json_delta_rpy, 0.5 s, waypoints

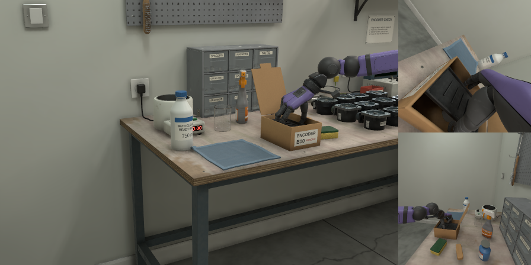R 489 530 870, 30 0 -95, 2 100 0, 85, tips 15 -2 122, 24 97 121, 6 98 123, -9 32 79, -18 32 71. Base. Camera -644 1458 1262, 86 -43 -29, -45 -90 0

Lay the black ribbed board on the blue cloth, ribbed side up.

{"arm": {"position": {"x": -0.2, "y": -0.1, "z": 0.1}, "grip": 0.63, "thumb": {"thumb_x": 0.0, "thumb_y": 11.6, "thumb_z": 1.0}, "index": {"index_x": 0.1, "index_y": -16.4, "index_z": 2.5}, "middle": {"middle_x": 0.0, "middle_y": -6.6, "middle_z": 0.1}, "ring": {"ring_x": 0.0, "ring_y": -1.0, "ring_z": -4.0}, "little": {"little_x": 1.0, "little_y": 0.0, "little_z": -3.0}}}
